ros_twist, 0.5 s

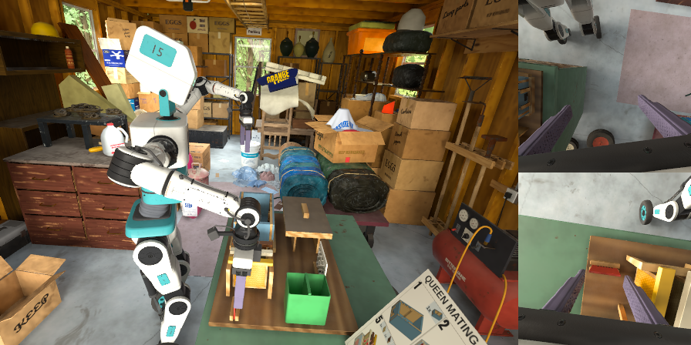R 272 -621 88, -5 2 -100, 27 96 0, 74. L 440 200 267, 0 0 -100, 0 100 0, 128. Base. Camera 155 -1195 689, 24 90 -37, 97 -24 5

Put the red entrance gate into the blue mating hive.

right_twist: {linear: {x: -0.001, y: 0.000, z: -0.017}, angular: {x: -0.01, y: -0.01, z: 0.00}}
right_gripper: {position: 0.052}
left_twist: {linear: {x: 0.000, y: 0.000, z: 0.000}, angular: {x: 0.00, y: 0.00, z: 0.00}}
left_gripper: {position: 0.128}
cmd_vel: {linear: {x: 0.000, y: 0.000}, angular: {z: 0.000}}
